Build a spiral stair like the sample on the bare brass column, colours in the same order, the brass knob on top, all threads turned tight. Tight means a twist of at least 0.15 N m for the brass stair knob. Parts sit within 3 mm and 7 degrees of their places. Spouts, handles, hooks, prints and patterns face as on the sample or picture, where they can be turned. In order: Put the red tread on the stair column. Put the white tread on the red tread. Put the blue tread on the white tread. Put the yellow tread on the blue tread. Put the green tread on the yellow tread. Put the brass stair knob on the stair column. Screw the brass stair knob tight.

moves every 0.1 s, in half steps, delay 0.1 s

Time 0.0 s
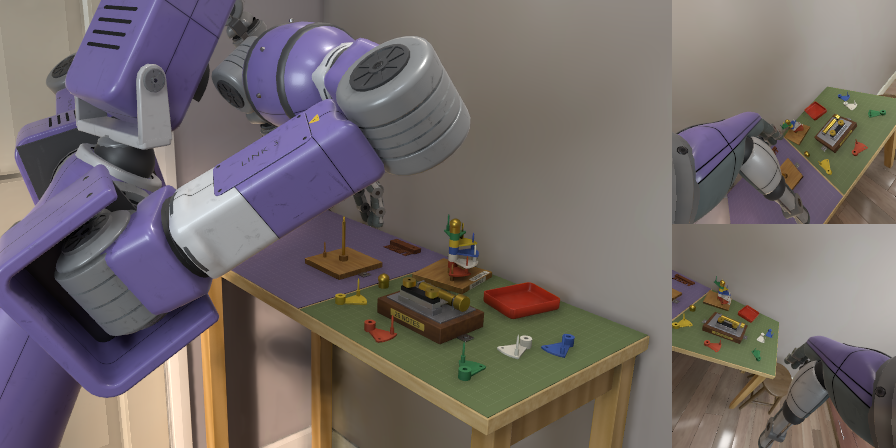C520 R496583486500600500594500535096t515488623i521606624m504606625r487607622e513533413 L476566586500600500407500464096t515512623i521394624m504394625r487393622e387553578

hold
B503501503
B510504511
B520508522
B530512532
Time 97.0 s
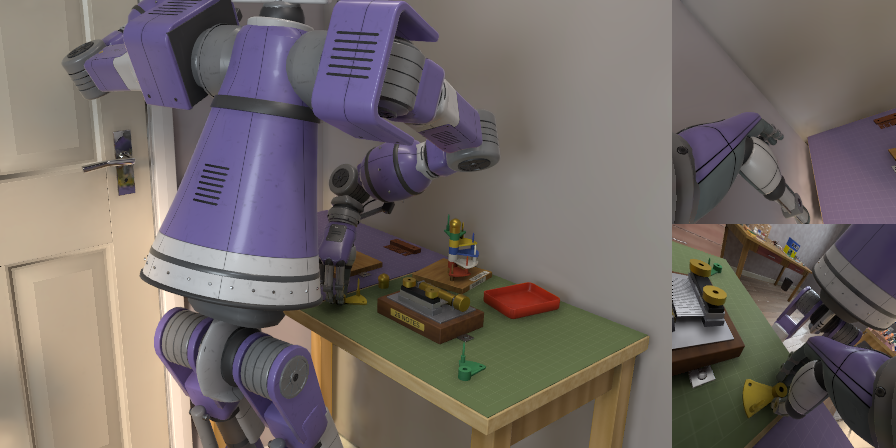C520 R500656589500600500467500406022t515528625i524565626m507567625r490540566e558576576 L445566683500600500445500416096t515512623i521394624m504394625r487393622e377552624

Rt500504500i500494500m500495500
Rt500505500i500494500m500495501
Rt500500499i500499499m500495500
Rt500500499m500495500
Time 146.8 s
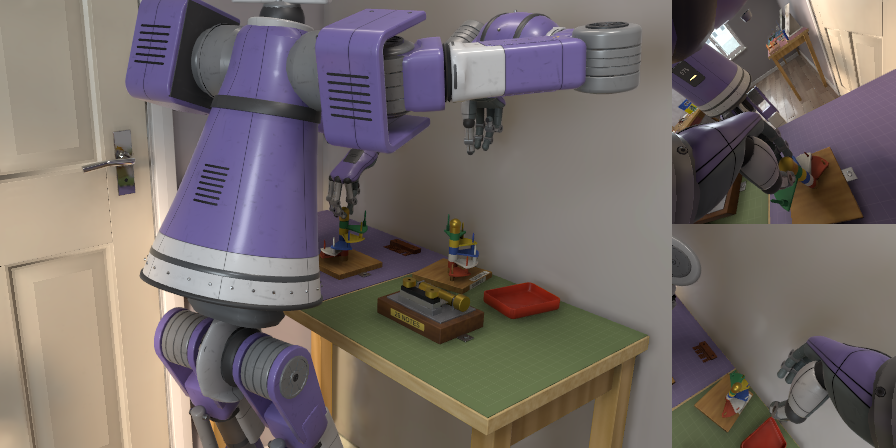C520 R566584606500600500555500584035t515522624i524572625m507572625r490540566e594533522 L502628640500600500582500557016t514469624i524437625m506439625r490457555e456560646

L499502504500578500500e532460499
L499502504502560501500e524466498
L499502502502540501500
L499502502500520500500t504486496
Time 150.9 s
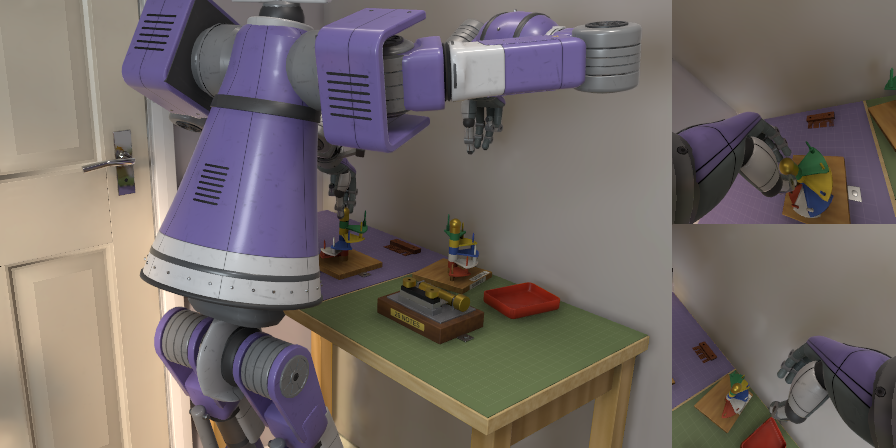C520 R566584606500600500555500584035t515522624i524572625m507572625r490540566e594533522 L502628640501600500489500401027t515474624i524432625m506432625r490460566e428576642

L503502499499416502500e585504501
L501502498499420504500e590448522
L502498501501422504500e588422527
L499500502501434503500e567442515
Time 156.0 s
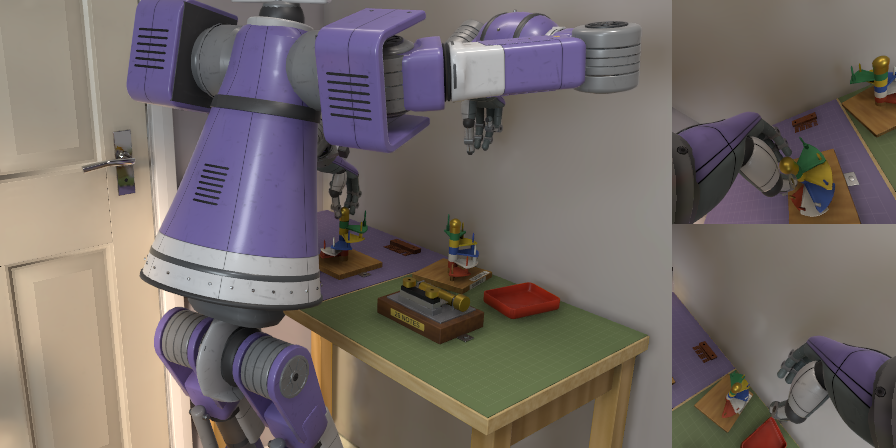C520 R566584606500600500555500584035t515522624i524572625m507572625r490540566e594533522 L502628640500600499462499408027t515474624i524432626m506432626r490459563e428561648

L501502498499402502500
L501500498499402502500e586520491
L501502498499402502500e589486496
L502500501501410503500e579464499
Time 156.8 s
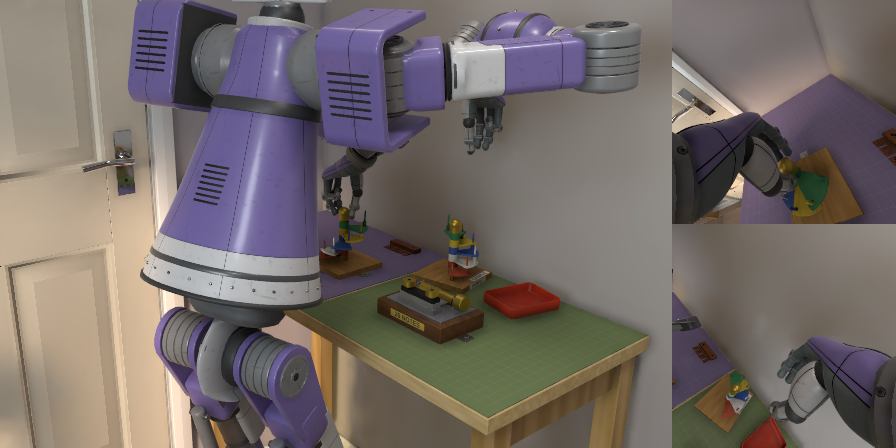C520 R566584606500600499555501584035t515522624i524572625m507572625r490540566e594533522 L502629640500600500577500436027t515474624i524432626m507432625r490459566e456558646

hold
hold
hold
hold
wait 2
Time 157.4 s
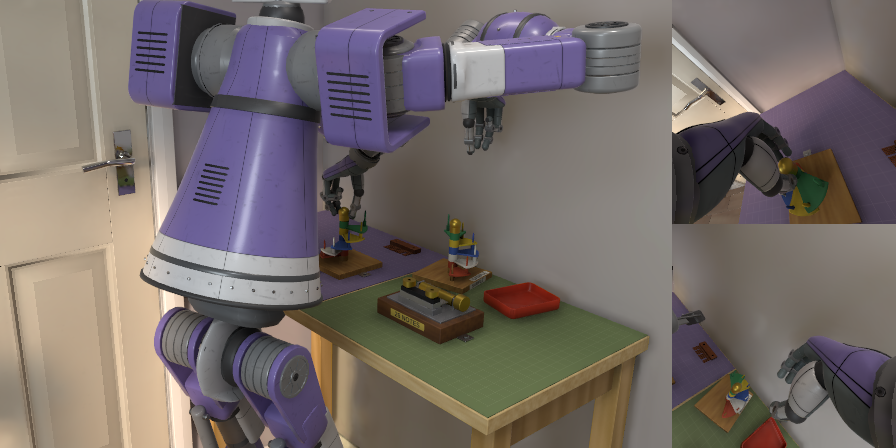C520 R566584606500600500555500584035t515522624i524572625m507572625r490540566e594533522 L502628640500600500580500440027t515474624i524432626m507432625r490459566e457558646

Lt500496500i500506500m500504500e504492501
L500500500500502500500
L500500500500504500500t500496500i499506500m500504500e506482502
L499500502500508500500t500501500i499506500m500504500e506480502
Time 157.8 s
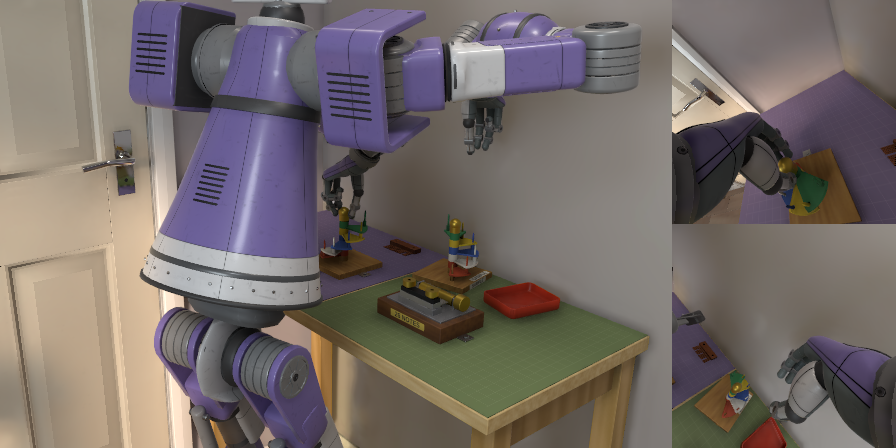C520 R566584606500600500555500584035t515522624i524572625m507572625r490540566e594533522 L502628640500600500579500439020t515472624i524437626m507436625r490459566e457555646

L500500500500516500500i500501500m500505500e499484502
L500500500500528500500t500496499i500502499m500501500
L500500500500544500500t500490498i499504498m499501499r500500498
L501500498500560500500t501485497i499507498m499503498r500500497
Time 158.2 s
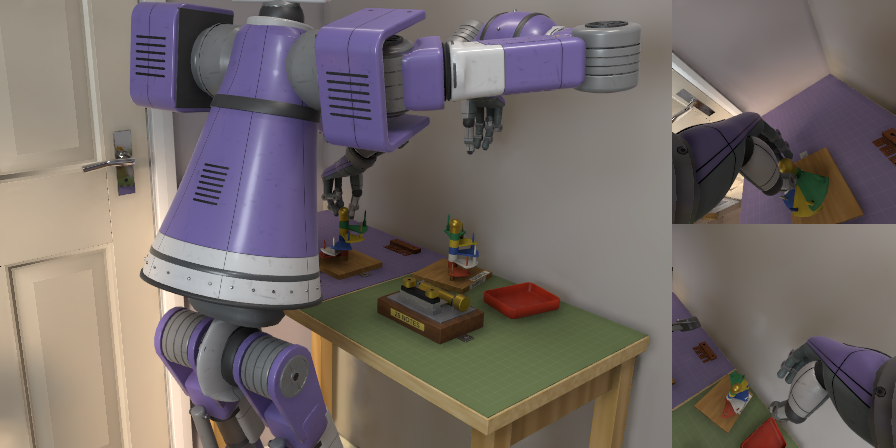C520 R566584606500600500555500584035t515522624i524572625m507572625r490540566e594533522 L502629640500600500559500419018t516471624i524438626m506437625r490459565e456552647

L498500499500572500500t500488497i499506498
L498500499500582500500t500489497i499507498m500504498r500500497
L497500501499590502500t500487496m500505498r500500497
L497500501499590502500i499508498
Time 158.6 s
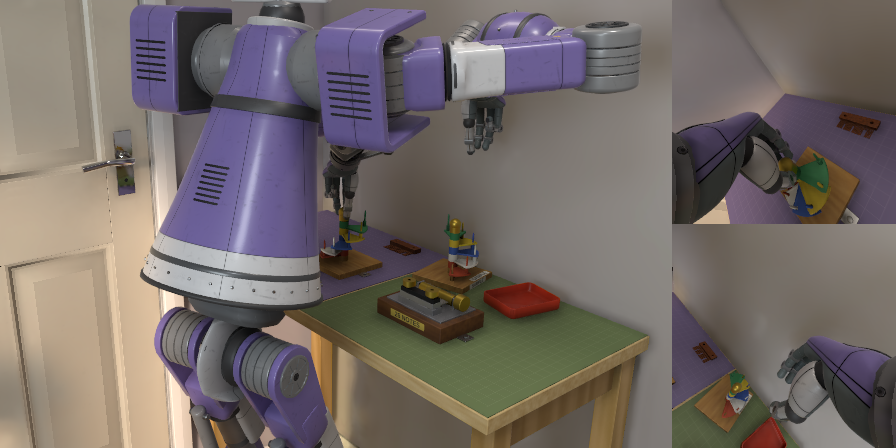C520 R566584606500600500554500584035t515522624i524572625m507572625r490540566e594533522 L502629640499600500499500400017t516470624i524439626m506438625r490459561e447547650

L497500501498588499500r500500497
L497500501498588499500e409490506
L497500501500590500500r500499497e396506499
L497500501500590500500e399510491
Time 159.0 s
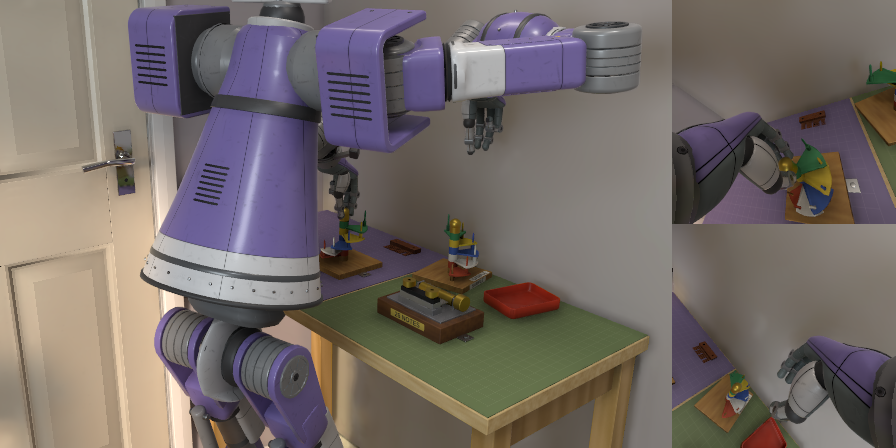C520 R566584606500600499555501584035t515522624i524572625m507572625r490540566e594533522 L502629640499600500445499417017t516470624i525439626m506437625r490459558e430544651

L497500501498592499500e409502487
L497500501498590499500i498508497r500499498e433492486
L497500501498580499500e458486491
L497500501498570499500e482480496
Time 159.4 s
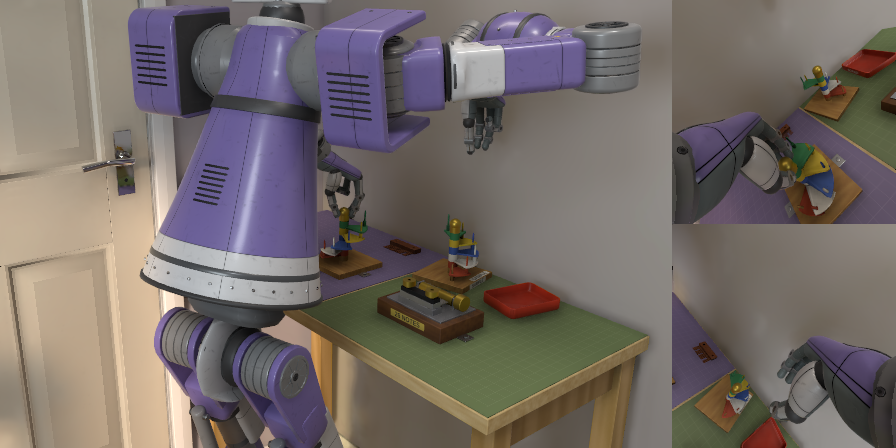C520 R566584607500600500555501584035t515522624i524572625m507572625r490540566e594533522 L502629640499600500403499475017t515469624i524438626m506437625r490457556e415543649

L499500504499552497500e498480499
L499498504499534497500e504478501
L499498502500516500500
hold
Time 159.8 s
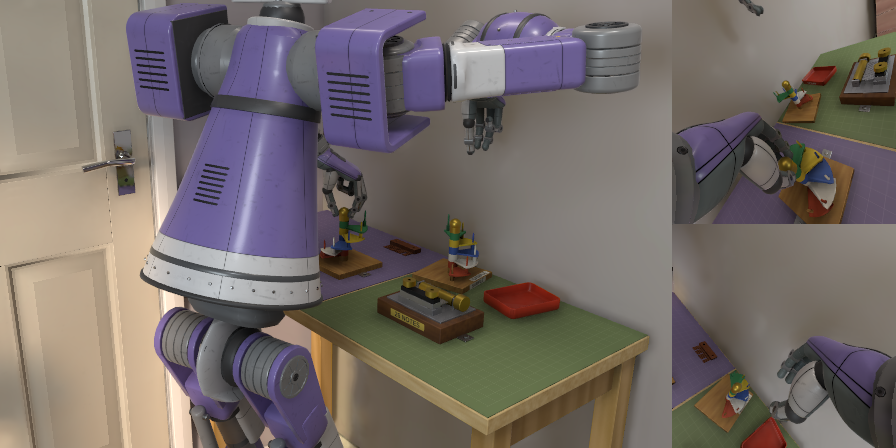C520 R566584607500600500554500584035t515522624i524572625m507572625r490540566e594533522 L502629640500600500400500497017t515469624i524438626m506437625r490457556e416539649

Lt499491498i498508498r500499500
Lt499493498i498507498m500504498
Lt499494498i499505498
Lt500498499i500502499m500501499r500501500e494506498
L499500504500498500500t501500500i501500500m500499500r500501500
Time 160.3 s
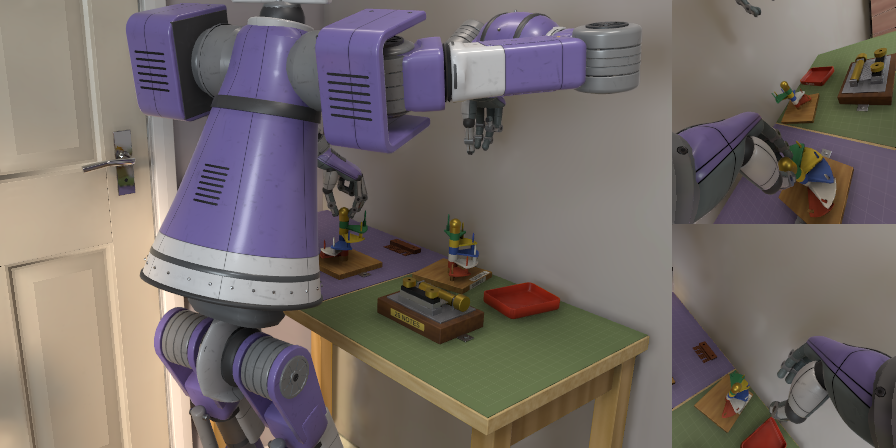C520 R566584606500600500555500584035t515522624i524572625m507572625r490540566e594533522 L502629640499600500400499497018t515470624i524438625m506437625r490457556e416540649

Lt500501500i500499500e490512499
L499500502500496500500t500502500i500498500m500498500
L500500500500490500500t500502500i499498500m500497500
L500498500500484500500t500502500i500497500m500497500
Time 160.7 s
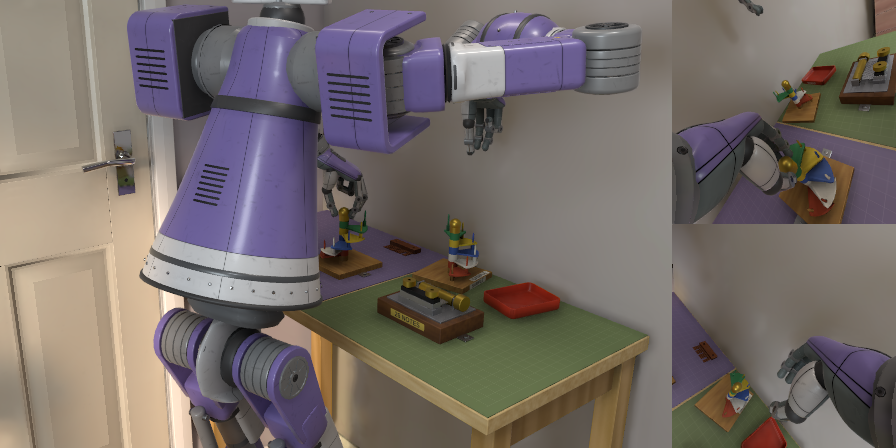C520 R566584606500600500555500584035t515522624i524572625m507572625r490540566e594534522 L502628640500600500400500492023t516472624i524435626m506433625r490457556e414543648

L500502500497476501500m500499500
L500502500500468500500i500499500
L501500498500452500500i500498500r500501504
L501500498500434500500r500501505
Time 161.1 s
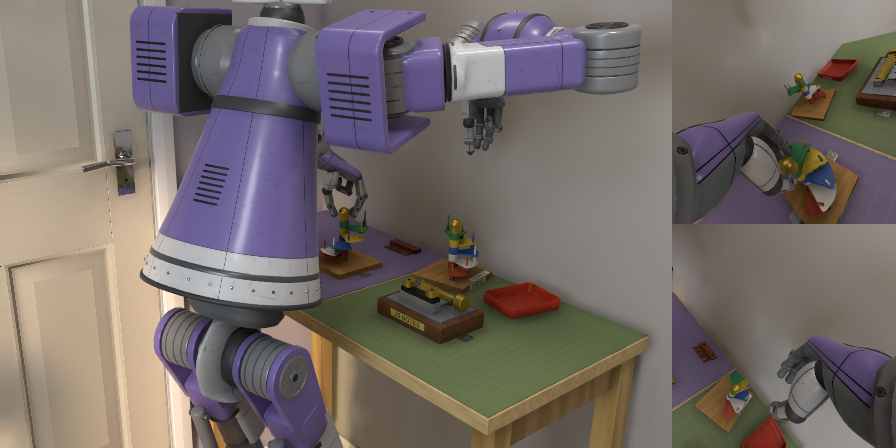C520 R566584606500600500555500584035t515522624i524572625m507572625r490540566e594534522 L502629640499600499408499462025t516473624i524432626m506433625r490458558e411549647

L500500500500418500500t500501500m500499500r500501505
L502500501501406498500i499500499r500501506e549544505
L503500499503400499500r500501505
L503500499502400501500r500501504
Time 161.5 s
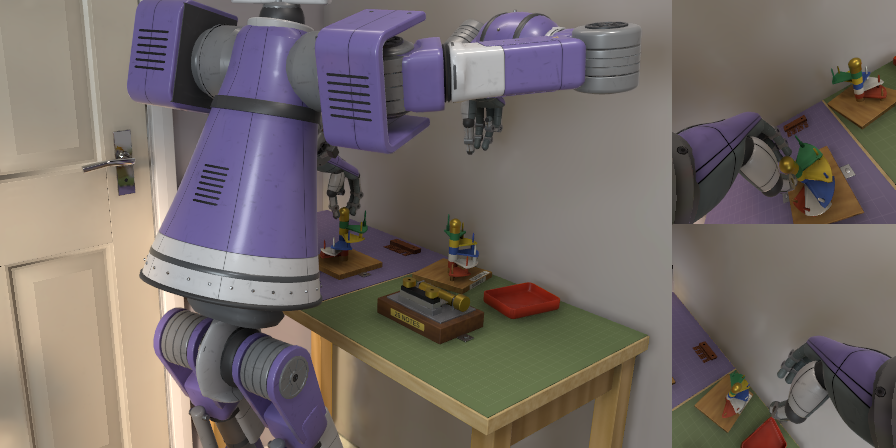C520 R566584606500600500555500584035t515522624i524572625m507572625r490540566e594534522 L502628640501600500454500411027t515474624i524432625m506432625r490460564e420560647

L501500498499400502500e594536500
L501500498499400502500r500500501
L503502499501400503500e593524491
L501504496499404502500e591498494
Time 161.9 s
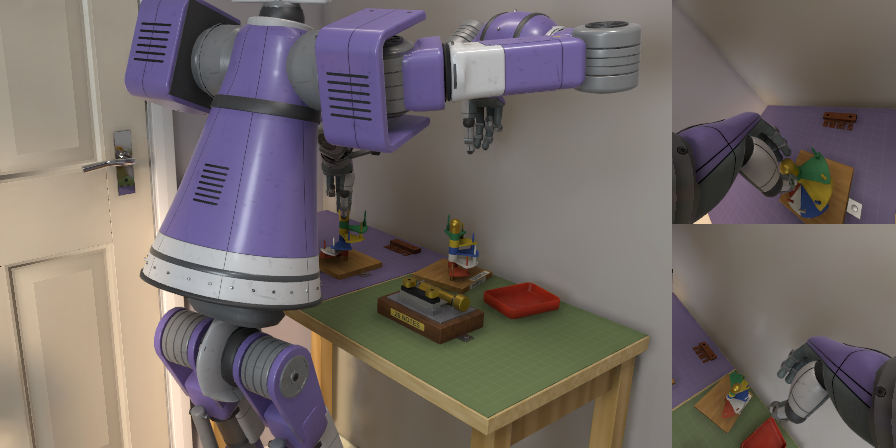C520 R566584606500600500555500584035t515522624i524572625m507572625r490540566e594533522 L502629640501600499519499402027t515474624i523432625m506432625r490460566e439567646

L503500499499412502500e581472499
L500500500499424502500e566464500
L500498500501440503500e549468500
L500498500499460502500e530480498
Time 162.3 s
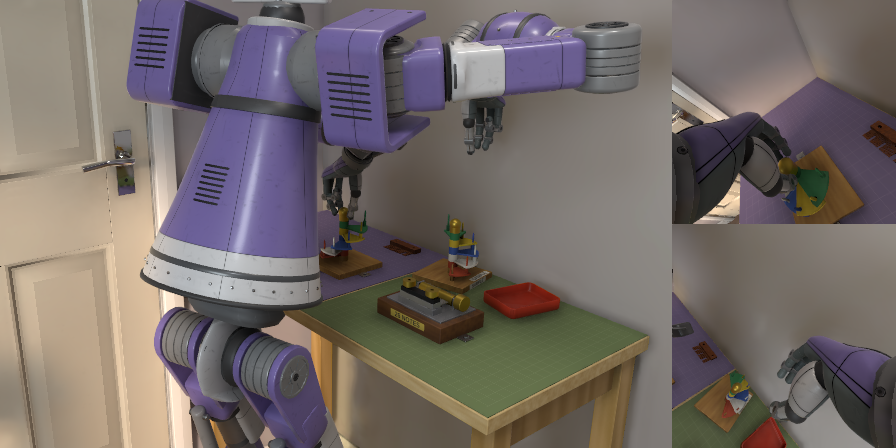C520 R566584607500600500555500584035t515522624i524572625m507572625r490540566e594533522 L502629640500600500569500428027t515474624i523432625m506432625r490460566e453561646

L502500501500480500500
L500500500
hold
hold
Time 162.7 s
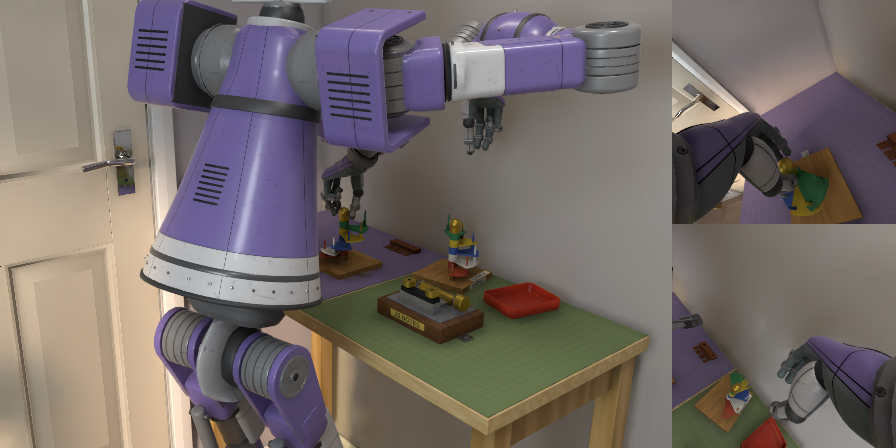C520 R566584606500600500555500584035t515522624i524572625m507572625r490540566e594533522 L502628640500600500575500434027t515474624i523432625m506432625r490460566e455560646

hold
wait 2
Lt500496500i500503500m500504500e504490501
L500500500500502500500
L502500501500504500500m500504500e508484503
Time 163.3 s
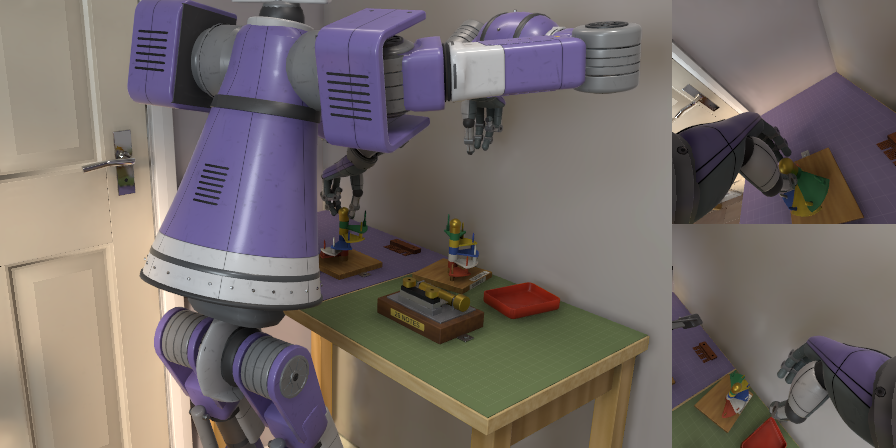C520 R566584606500600500555500584035t515522624i524572625m507572625r490540566e594533522 L502628640500600500575500434023t515472624i524434625m506435625r490460566e455559646

L500500500500508500500t500502500i500503500m500504500e505482504
L500500500500516500500m500504500e499484504
L500500500500526500500i500503500m501500500
L500500500500544500500i500503500m500499500
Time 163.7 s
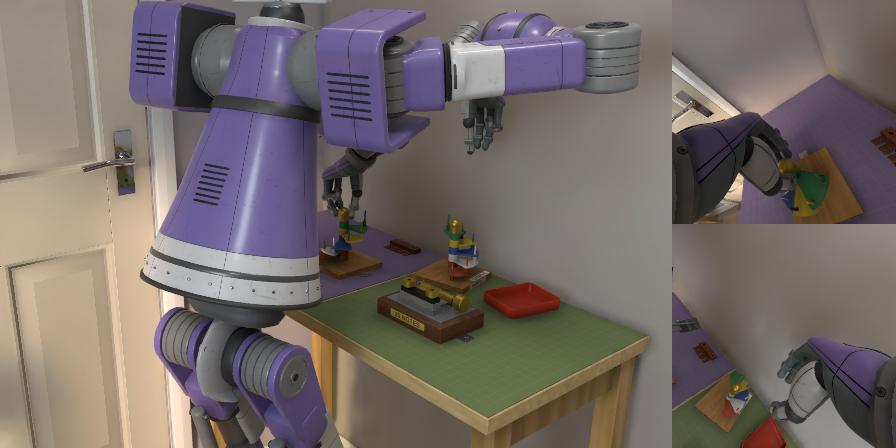C520 R566584606500600500555500584035t515522624i524572625m507572625r490540566e594533522 L502629640500600500563500422022t515474624i524437625m506437625r490460566e455556647

L500500500500560500500i500503500
L500500500500574500500t500497499i500499500m500502499
L500500500500584500500t500491498i499502499m500505498r500500498
L499500497500588500500t501486497i499505499m500508498r500500497
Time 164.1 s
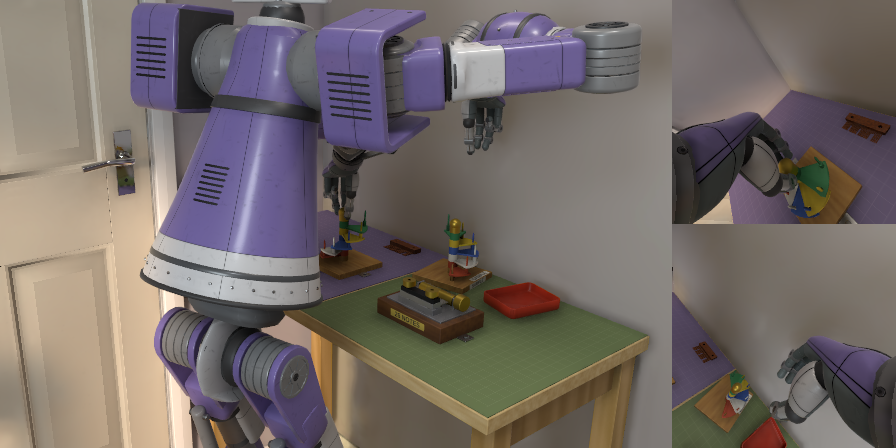C520 R566584606500600500555500584035t515522624i524572625m507572625r490540566e594533522 L502629640500600500509500400018t516471624i523438625m506438625r490460565e447551649

L498500499500590500500t501487497i499506498m500507498e436464511
L500500500500590500500t500488497r500500497
L498500499497590501500t500488497i499506498m500507497r500500497e416476502
L498500499497590501500e404494495
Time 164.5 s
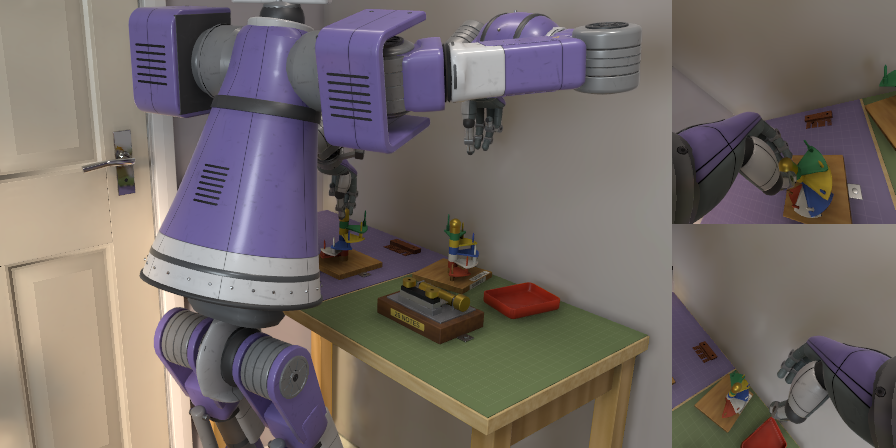C520 R566584606500600500555500584035t515522624i524572625m507572625r490540566e594533522 L502629640499600500452500412017t516470624i523438625m507438625r490460561e432544651

L498500499498590499500r500500497e404502489
L497500501498590499500e418500485
L497500501498588499500e445490489
L497502501498580499500i499507498m499508497r500499498e472480494
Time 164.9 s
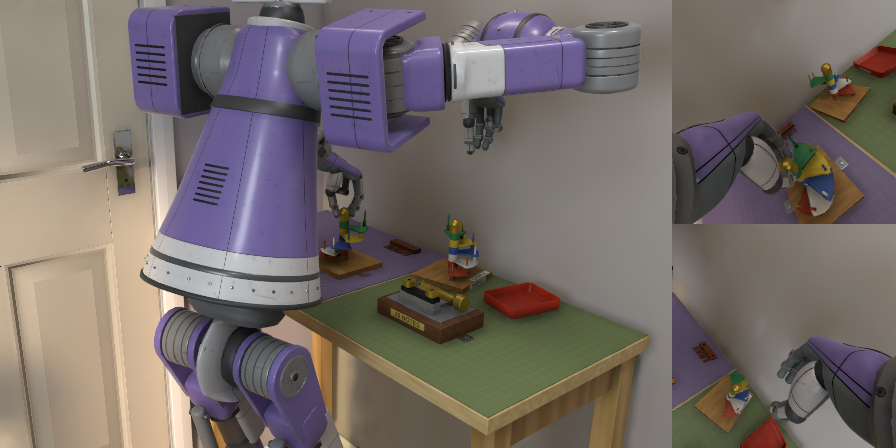C520 R566584607500600500555500584035t515522624i524572625m507572625r490540566e594533522 L502629640499600500408499462017t516469624i523437625m507438625r490460559e416543649

L497500501498572499500e496472499
L497500501498552499500e512470502
L499500502498532499500t499489497m500509497r500499499
L499500502500514500500
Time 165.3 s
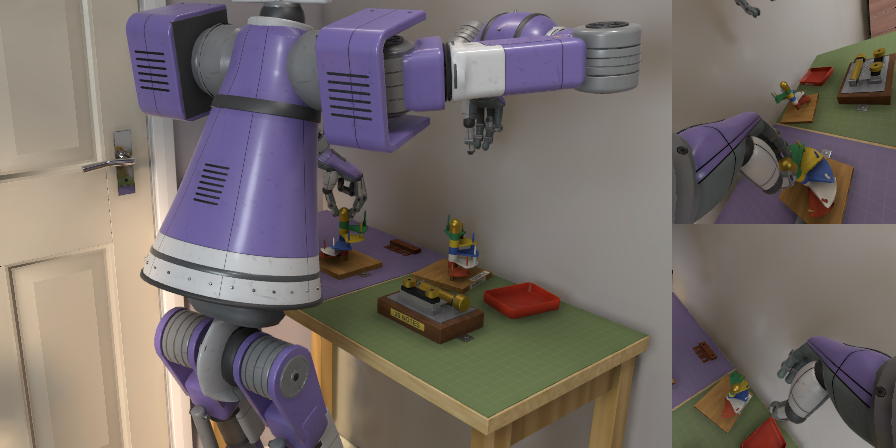C520 R566584606500600500555500584035t515522624i524572625m507572625r490540566e594533522 L502629640500600500400500504017t516470624i523437625m506438625r490458557e418537649

hold
Lr500499499
hold
Lt500492498i499505499m499507498
Lt500497499i500502499m500502499e494508500
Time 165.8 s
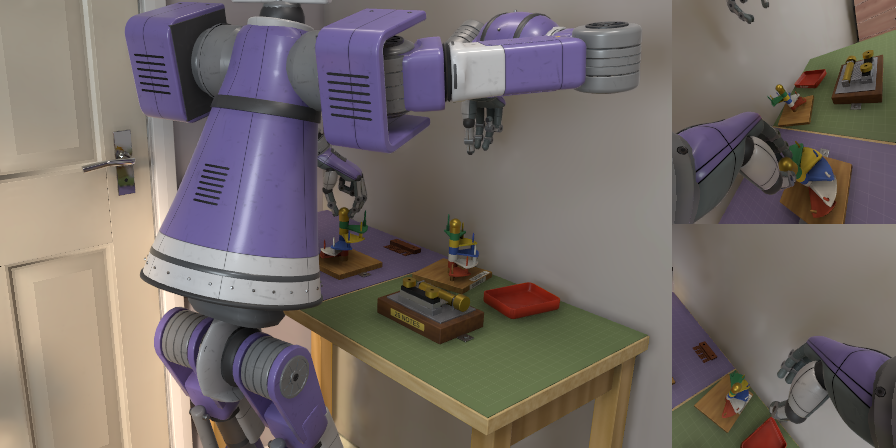C520 R566584606500600500554500584035t515522624i524572625m507572625r490540566e594533522 L502629640500600500400500505017t516470624i523438625m506438626r490457556e418536649

Lt500501500i500499500m500499500r500501501
L499500502499496502500t500501500i500499500e490514499
L499500502499494502500t500502500i500498500m500498500e491518497
L500502500498490499500t500502500i500498500m500498500
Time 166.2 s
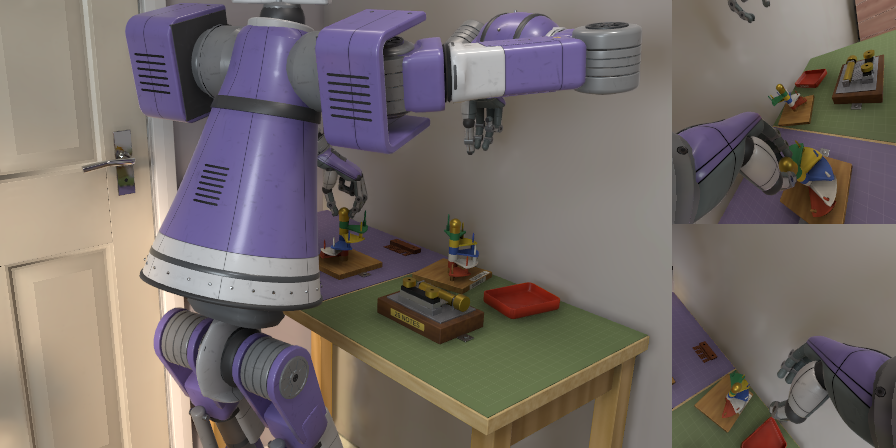C520 R566584606500600500555500584035t515522624i524572625m507572625r490540566e594533522 L502628640499600500400499503021t516471624i524436625m506436626r490458557e416539649

L500502500500484500500t500503500i500497500m500497500
L498500499500476500500t500501500m500497500r500500501
L500498500500468500500t500501500r500501505
L500500500500452500500r500501505
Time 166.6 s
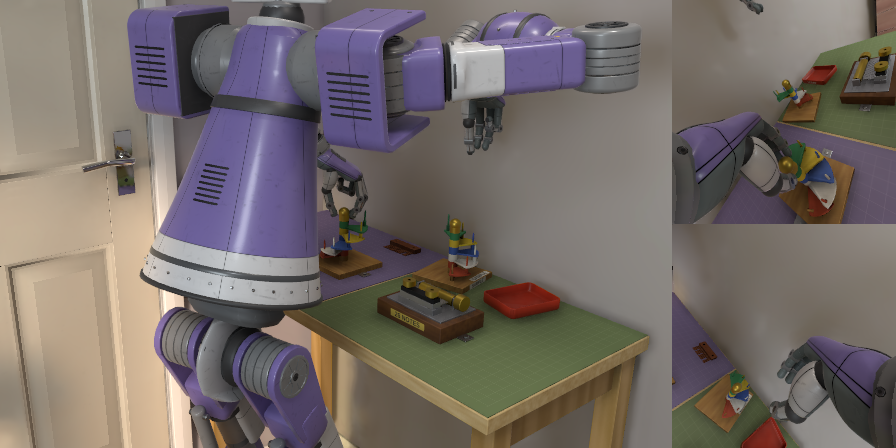C520 R566584606500600500554500584035t515522624i524572625m507572625r490540566e594533522 L502629640499600500401499485026t516473624i524433625m506433626r490458558e412546647

L500500500500436500500r500501506
L500500500500418500500r500501505e515548499
L503500499501406498500
L503500499503400499500e566548507
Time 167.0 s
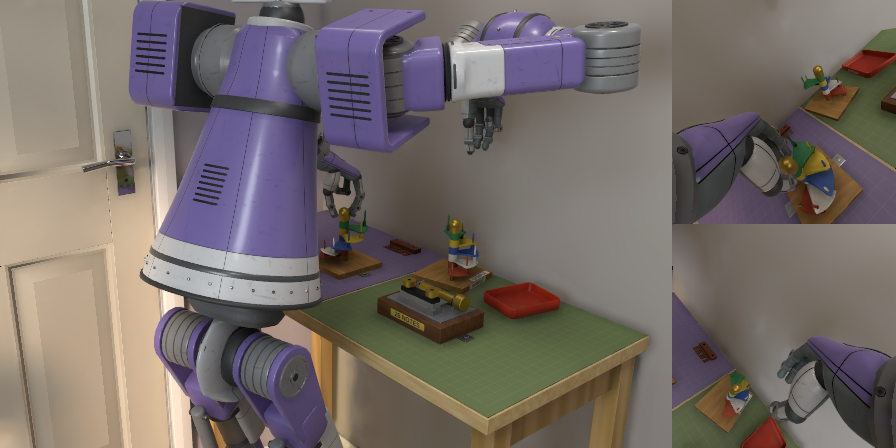C520 R565584606500600499555501584035t515522624i524572625m507572625r490540566e594534522 L502629640500600499426499432026t516474624i524433625m506432626r490460565e415557647

L502500501502402501500r500500501
L503502499500400500500e593538501
L501502498499402502500
L501500498499402502500e591534490
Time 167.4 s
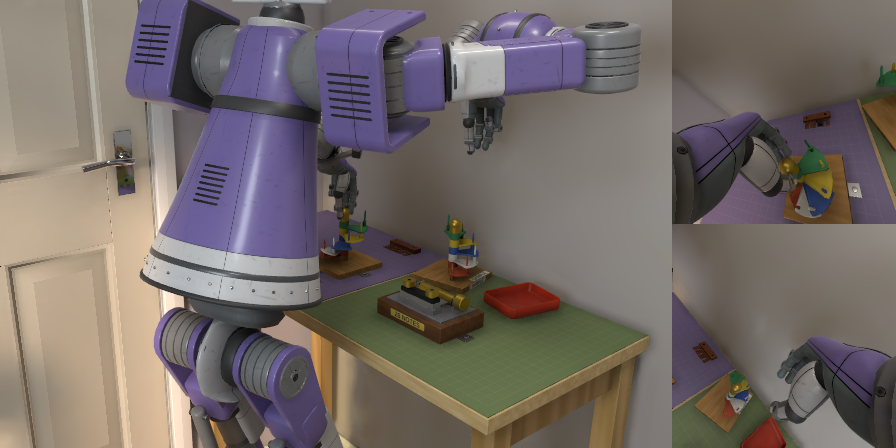C520 R566584606500600500555500584035t515522624i524572625m507572625r490540566e594533522 L502628640501600500483500401026t515474624i524433625m506432626r490460566e432566647

L501502496499404502500e591508494
L503502497501408503500e588480498
L503500499501422503500e572466500
L500498500499444502500e549470500
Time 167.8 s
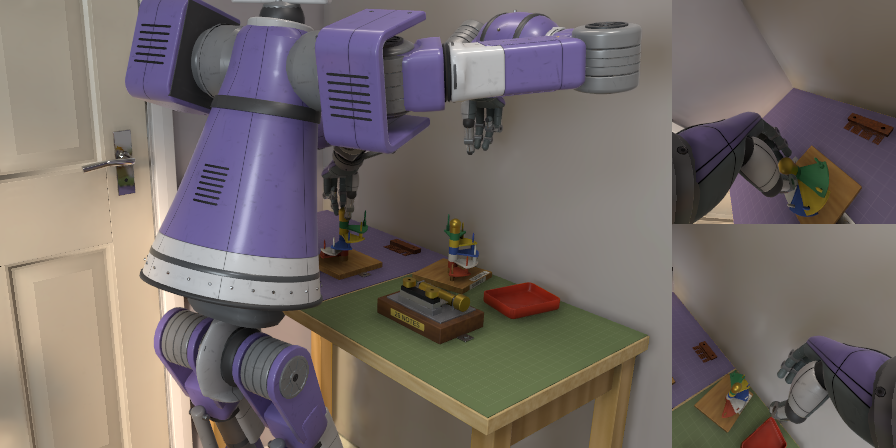C520 R566584606500600500555500584035t515522624i524572625m507572625r490540566e594533522 L502629640501600501551500414027t515474624i524433625m506432626r490460566e450564646

L500500500499462502500e530480500
L500498500500480500500
L500500500
hold
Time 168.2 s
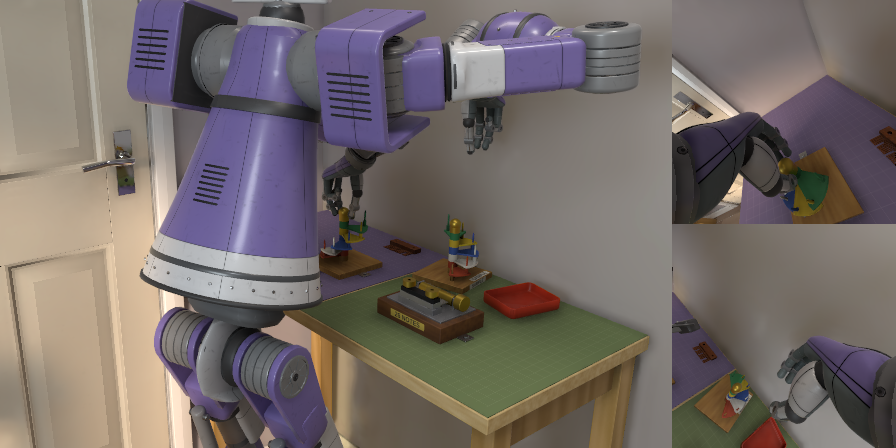C520 R566584606500600500555500584035t515522624i524572625m507572625r490540566e594533522 L502628640500600501570500429027t515474624i524433625m506432626r490460566e453561646

hold
hold
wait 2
Lt500496500i500505500m500506499e504490501
L500500500500502500500
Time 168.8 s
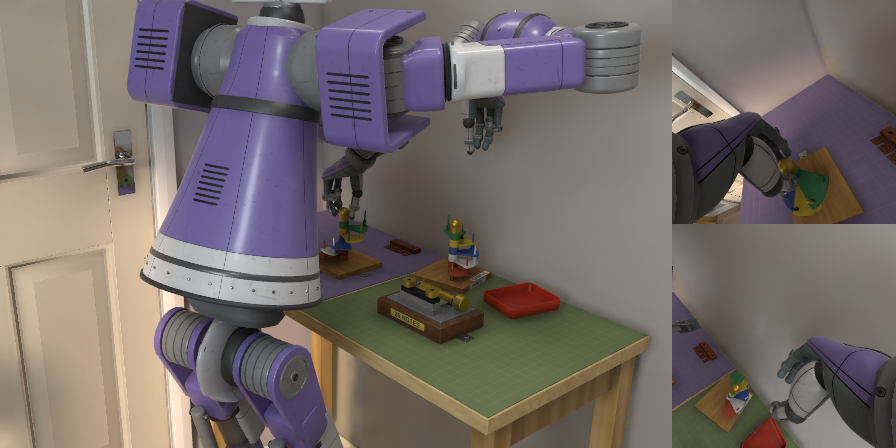C520 R566584606500600500555500584035t515522624i524572625m507572625r490540566e594533522 L502629640500600501570500428025t515473624i524433625m506433626r490460566e454561646

L500500500500504500500i500505500m500506500e505484504
L500500500500508500500t500502500i500505500m500502500e505482504
L500500500500516500500t500499500i500501500m500501500e499484504
L500500500498526499500t500493499i499503499m500502499r500500499
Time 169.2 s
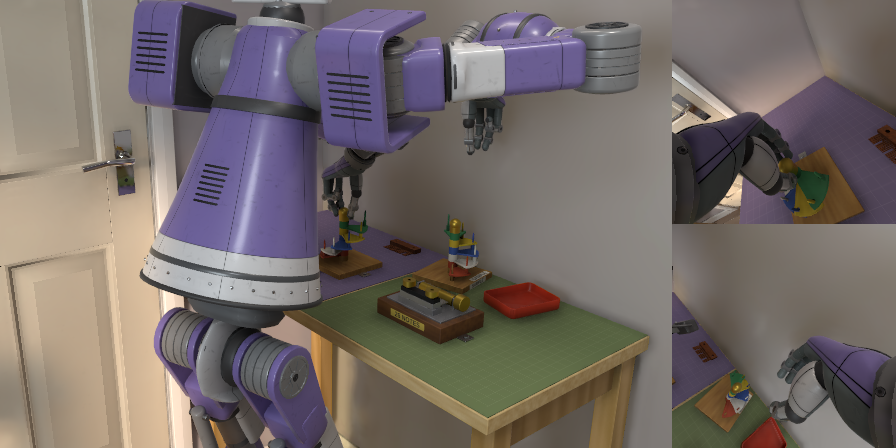C520 R566584607500600500554500584035t515522624i524572625m507572625r490540566e594533522 L502629640500600501563500422020t516473624i524438626m506438626r490460566e454557647

L500500500499544502500t500488497i499505498m500505498r500500497
L500500500500560500500t501486496i499507497m500507497
L500500500500574500500r500500497e464468512
L500500500500584500500t500486496i499508498m499507497r500500497
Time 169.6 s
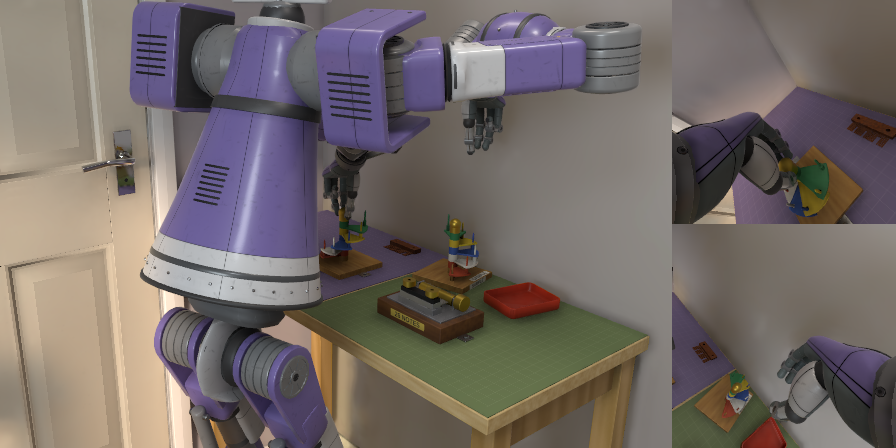C520 R566584606500600500554500584035t515522624i524572625m507572625r490540566e594533522 L502629640500600500518500402017t516470624i524439625m507438625r490460562e449553649

L500498500500590500500
L498498499500588500500r500500497
L497500501498588499500
L498500499498590499500r500499497
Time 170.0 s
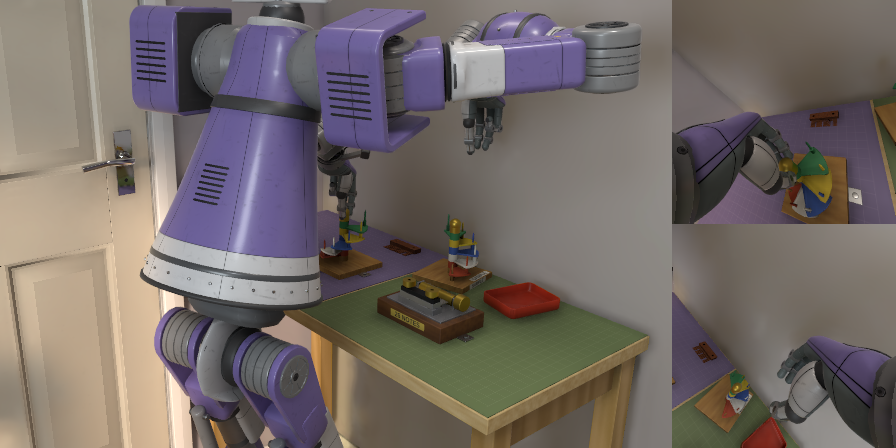C520 R566584606500600500555500584035t515522624i524572625m507572625r490540566e594533522 L502629640500600500452500412017t516470624i524439626m506439625r490460559e434546651

L498500499500588500500e411492494
L497500501500588500500e415498489
L497500501498590499500r500499498e432490488
L497500501497588501500e458484491
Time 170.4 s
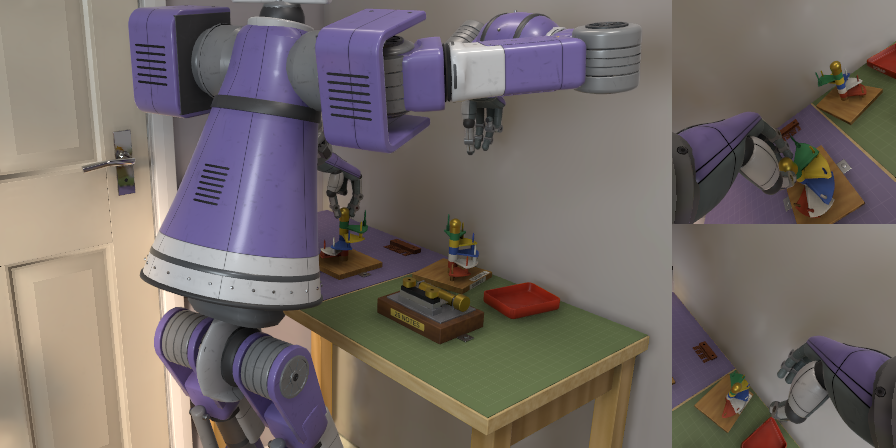C520 R566584606500600500555500584035t515522624i524572625m507572625r490540566e594533522 L502629640499600500408499461016t516470624i524438626m506438625r490458557e417544649

L497500501497582501500e484476496
L497500501498570499500m500508497r500499499e512460502
L497500501498550499500e526456505
L499500502500532500500
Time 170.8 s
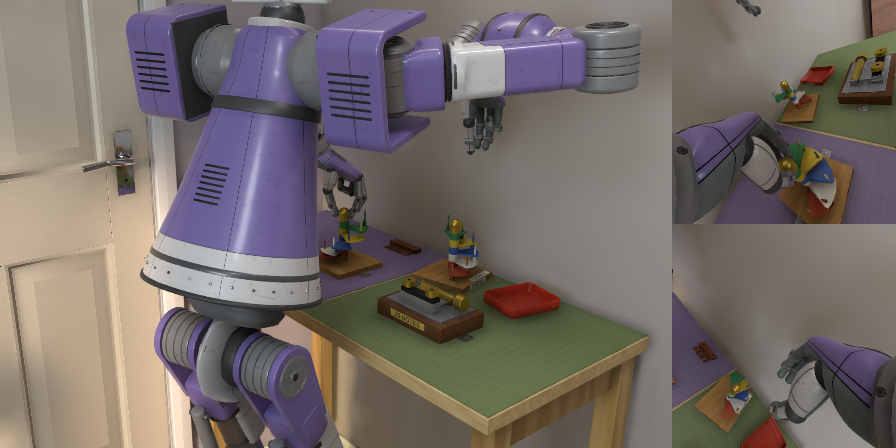C520 R566584607500600500555500584035t515522624i524572625m507572625r490540566e594533522 L502629640500600500400500505016t515469624i524438626m506438625r490457555e418537649

L499500504500516500500e523474502
hold
L499500502
hold
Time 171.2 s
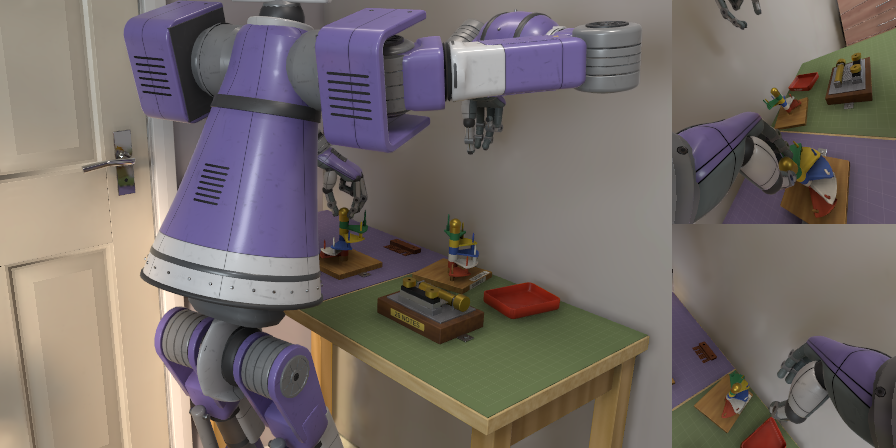C520 R566584606500600500555500584035t515522624i524572625m507572625r490540566e594533522 L502629640500600500401500513016t516470624i524438626m506438625r490457555e421534649

Lt500491498i499507498m500506498
L499500502499496502500t500497499i500502499m500502499
Lt500501500i500499500m500499500e492510499
Lt500501500i500498500m500499500
L499500502499496502500t500502500i500498500m500498500e487516500
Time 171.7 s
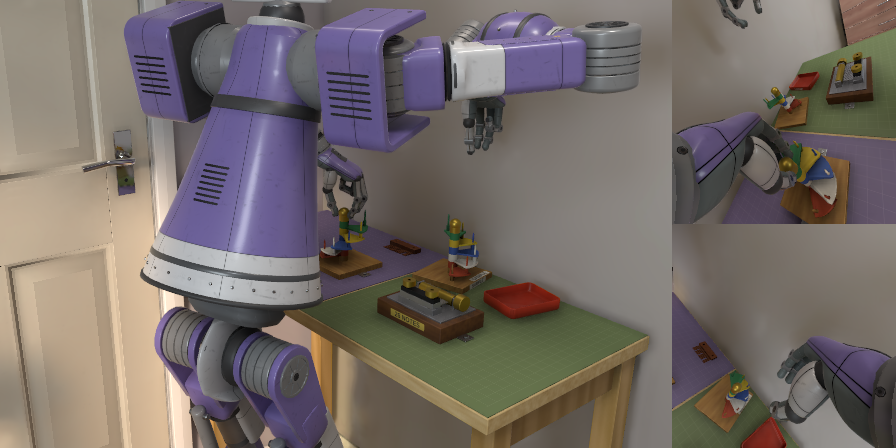C520 R566584606500600500554500584035t515522624i524572625m507572625r490540566e594533522 L502629640500600500401500512020t516471624i525436626m506436626r490457555e420535649

L498500499499490502500t500502500i500498500m500498500e480524497
L498500499500482500500t500503500i499497500m500497500
L500500500500476500500t500501500
L500502500498470499500m500498500r500500501
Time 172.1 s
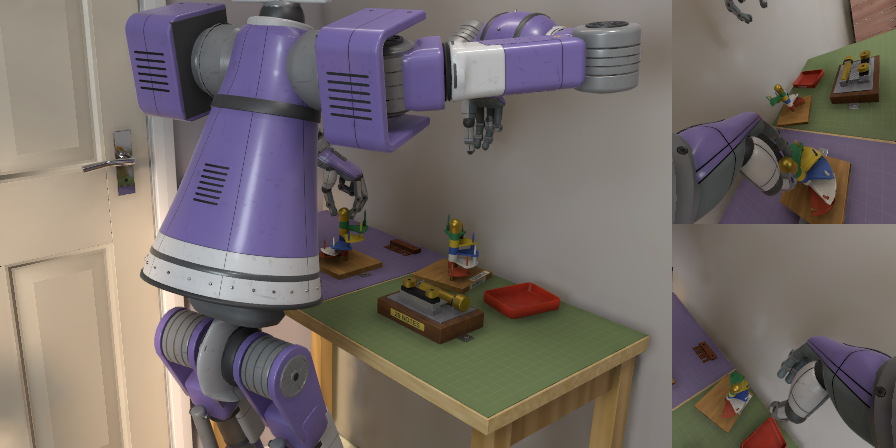C520 R566584606500600500555500584035t515522624i524572625m507572625r490540566e594533522 L502629640499600500400499502025t516473624i524434626m506434626r490457555e415541648

L500500500500454500500i500498500r500502505
L500500500502438501500t499500500r500501506
L500500500501420498500r500501506e502554494
L502500501501408498500t499501500i500500499r500501506
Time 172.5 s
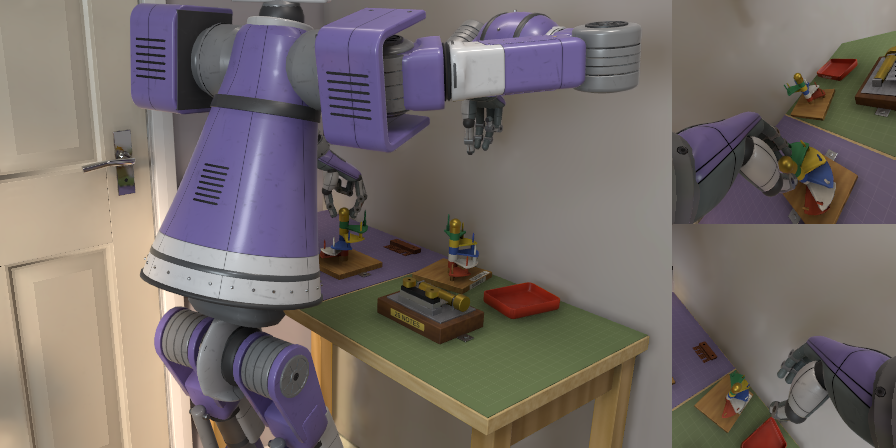C520 R565584606500600500554500584035t515522624i524572625m507572625r490540566e594533522 L501629640499600499410499456027t515474624i524432626m506432626r490459561e412552646

L502500501500404500500
L503498499502406501500e568542505
L503500499502406501500r500500501
L503502499500404500500r500500501e593534501
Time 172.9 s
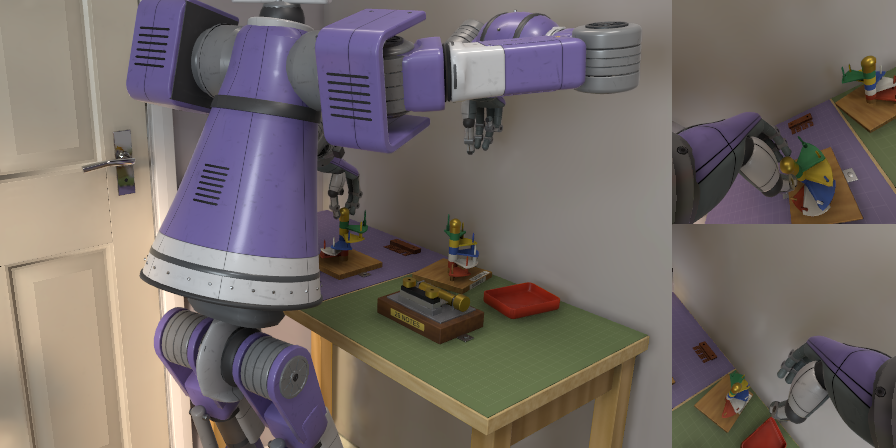C520 R566584606500600500555500584035t515522624i524572625m507572625r490540566e594533522 L502628640500600500453500412027t515474624i524432625m506432626r490460565e424562647

L501504498499404502500
L503500499501406503500e586532491
L501502496499406502500e587506493
L501502498499406502500e585478499
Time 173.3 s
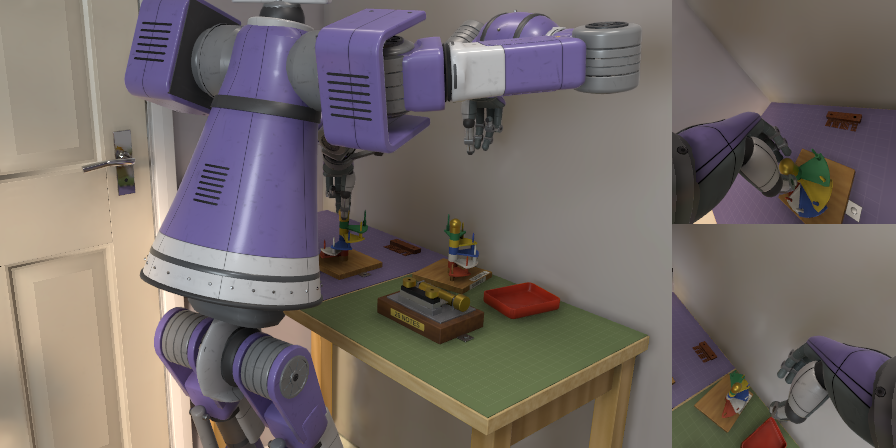C520 R566584606500600500555500584035t515522624i524572625m507572625r490540566e594533522 L502629640501600500532499405027t515474624i524432625m506432626r490460566e442568646

L502500501501414503500e573468498
L502498501501424503500e556468497
L500498500499444502500e539474499
L500500500500464500500e523480500
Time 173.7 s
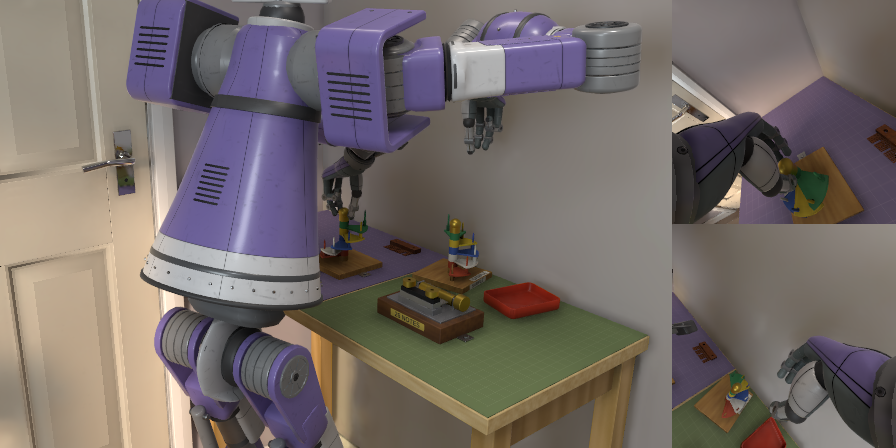C520 R566584606500600500555500584035t515522624i524572625m507572625r490540566e594533522 L502629640500600501578500437027t515474624i524432625m506432626r490460566e455561646

L500500500500482500500
hold
hold
hold
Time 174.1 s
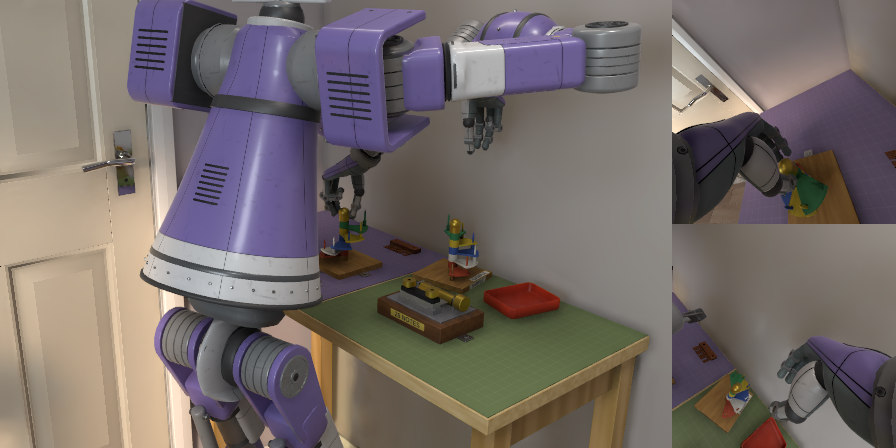C520 R566584606500600500555500584035t515522624i524572625m507572625r490540566e594533522 L502629640500600501582500443027t515474624i524432625m506432626r490460566e456560645

hold
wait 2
L500500500500502500500t500496500i500503500m500506499e503492503
Le503486503
L500500500500504500500t500496500i500503500e503484503
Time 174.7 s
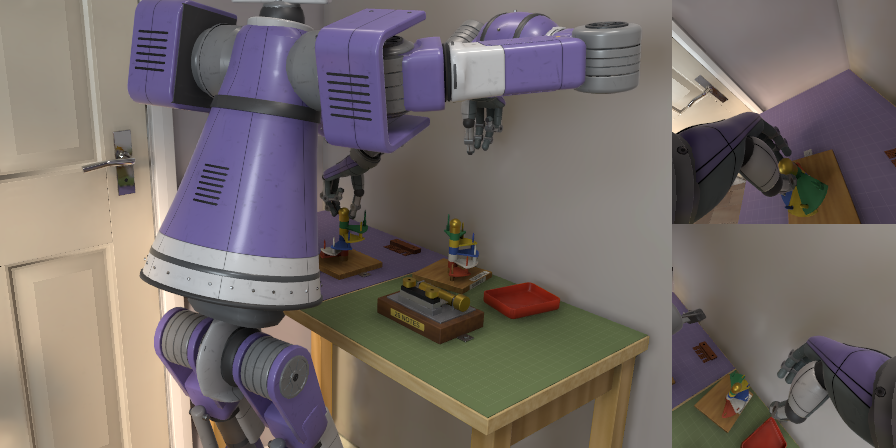C520 R566584606500600500555500584035t515522624i524572625m507572625r490540566e594533522 L502628640500600501582500443022t515472624i524434625m506437625r490460566e456559646

L500500500498508499500t500501500i500503500m500504500e503482503
L500500500498516499500i500503500m500499500
L500500500500526500500i500503500m500499500
L500500500500544500500i500504501
